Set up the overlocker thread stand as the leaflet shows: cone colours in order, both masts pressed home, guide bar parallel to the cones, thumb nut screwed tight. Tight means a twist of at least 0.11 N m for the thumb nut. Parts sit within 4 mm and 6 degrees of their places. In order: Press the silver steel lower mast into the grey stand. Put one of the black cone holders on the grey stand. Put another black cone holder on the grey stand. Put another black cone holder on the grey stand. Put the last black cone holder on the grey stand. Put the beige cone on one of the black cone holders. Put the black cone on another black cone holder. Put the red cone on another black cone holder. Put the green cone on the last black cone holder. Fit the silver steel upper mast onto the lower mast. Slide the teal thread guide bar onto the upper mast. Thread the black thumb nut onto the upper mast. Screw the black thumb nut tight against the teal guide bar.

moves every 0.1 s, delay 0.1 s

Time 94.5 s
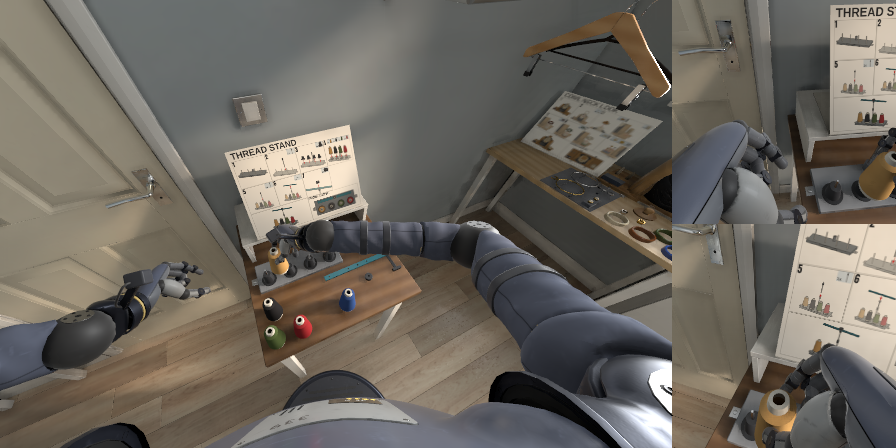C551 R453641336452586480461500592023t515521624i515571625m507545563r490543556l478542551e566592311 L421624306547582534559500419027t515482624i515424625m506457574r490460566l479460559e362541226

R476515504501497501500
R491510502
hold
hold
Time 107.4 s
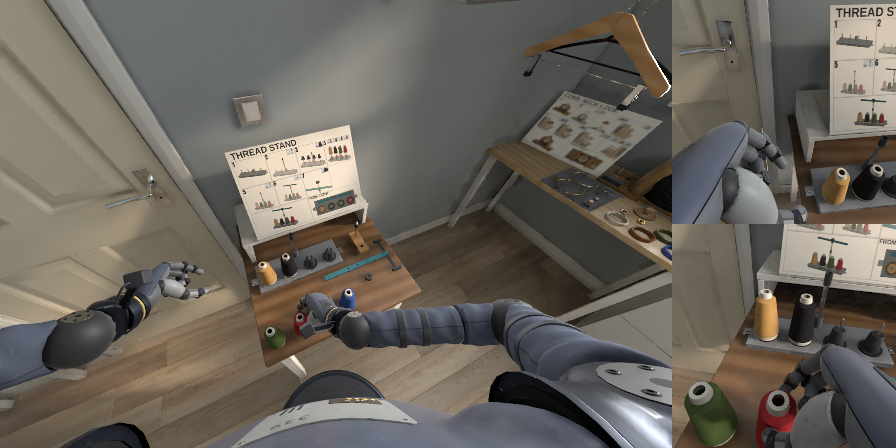C551 R476666298448584486474500596022t515520624i516570625m506544568r490541560l479540554e588616281 L421624306547582534559500419027t515482624i515424625m506457574r490460566l479460559e362541226

R514477545499507500500e508481520
R514480547500507500500m500500497r500501498l500501498e507481518
R515482548500507500500e507482516
R515482548500507500500e506482516
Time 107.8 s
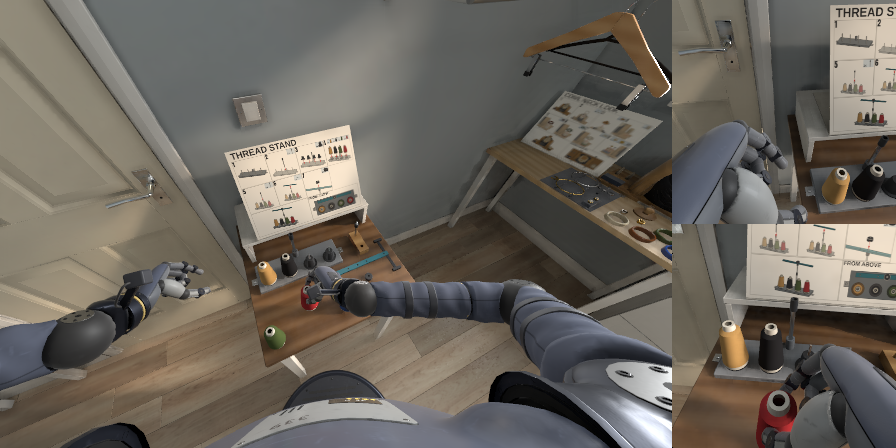C551 R481656316447584491483500599022t515520624i515570625m506544565r490541557l479541552e591609288 L421624306547582534559500419027t515482624i515424625m506457574r490460566l479460559e362541226

R515482548500506500500m500501499r499501499e505482515
R514482547500506500500e503482515
R514482547500506500500e501482514
R515483548500507500500e500483514
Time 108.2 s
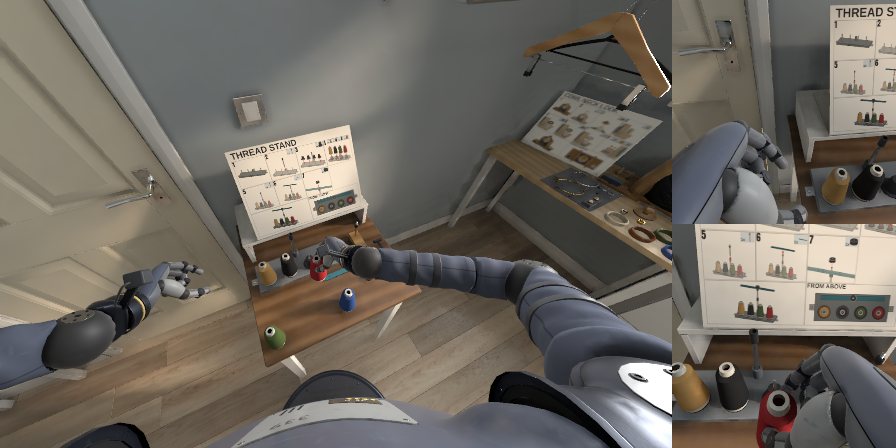C551 R487649336446584495492500600022t515520624i515570625m506544563r490542556l478541551e594601295 L420624306547582534559500419027t515482624i515424625m506457574r490460566l479460559e362541226

R515486548501508500500e498486512
R514492545501508500500
R510504532500506500500
R506514517500504499500
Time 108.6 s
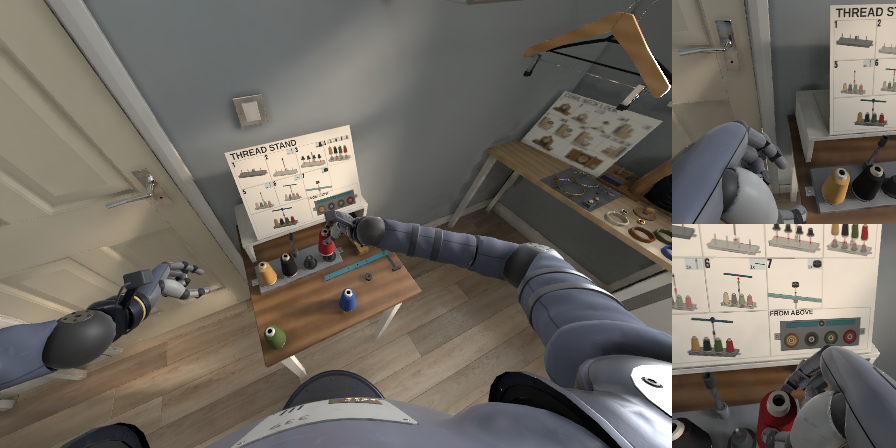C551 R493643357446584502503500600022t515520624i515570625m506545563r490542556l478541551e593595300 L421624306547582534559500419027t515482624i515424625m506457574r490460566l479460559e362541226

R502512506
hold
hold
hold
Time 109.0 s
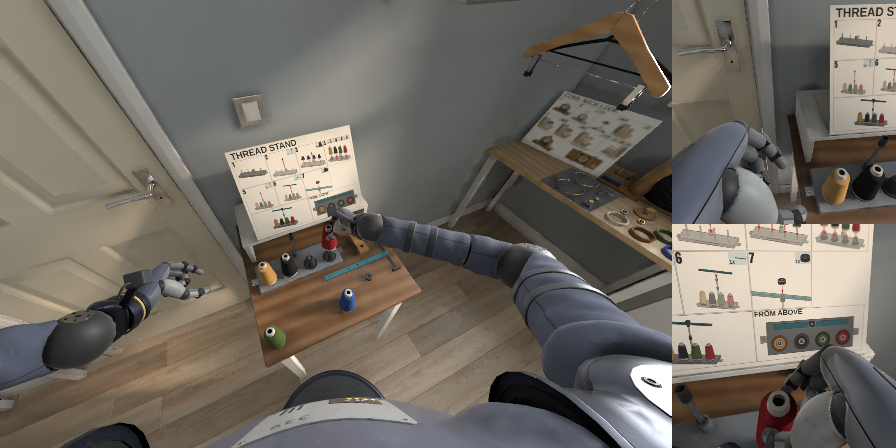C551 R495647362447585503506500600022t515520624i515570625m506545563r490542556l478541551e591596300 L421624306547582534559500419027t515482624i515424625m506457574r490460566l479460559e362541226

hold
R500510499500500501500
R499521499
R499527499
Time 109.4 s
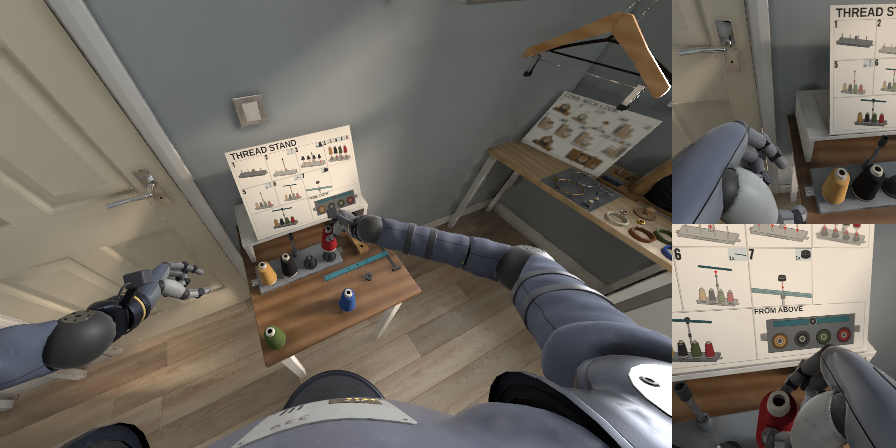C551 R494650361446584503506500600022t515520624i515570625m506545563r490542556l478541551e591597299 L421624306547582534559500419027t515482624i515424625m506457574r490460566l479460559e362541226

R500527500e494510496
R500525500e494508497
R500522500
R500516499
